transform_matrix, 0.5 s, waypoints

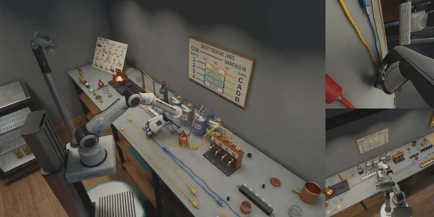R 470 291 805, -34 57 -75, -86 -51 0, 2, tips 24 49 154, 26 84 156, 9 61 103, -14 57 92, -30 56 83. Base. Camera 358 -1015 2029, 13 78 -61, 98 -21 -6
matrix: 0.383 -0.860 -0.336 0.470 -0.641 -0.510 0.573 0.291 -0.664 -0.004 -0.747 0.805; gripper: 0.002; thumb: 0.024 0.049 0.154; index: 0.026 0.084 0.156; middle: 0.009 0.061 0.103; ring: -0.014 0.057 0.092; little: -0.030 0.056 0.083
base: 0.000 0.000 0.000

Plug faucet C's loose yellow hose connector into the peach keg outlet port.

matrix: 0.387 -0.859 -0.335 0.470 -0.639 -0.511 0.574 0.290 -0.665 -0.008 -0.747 0.803; gripper: 0.000; thumb: 0.027 0.072 0.142; index: 0.030 0.060 0.143; middle: 0.009 0.061 0.094; ring: -0.014 0.058 0.084; little: -0.030 0.058 0.076
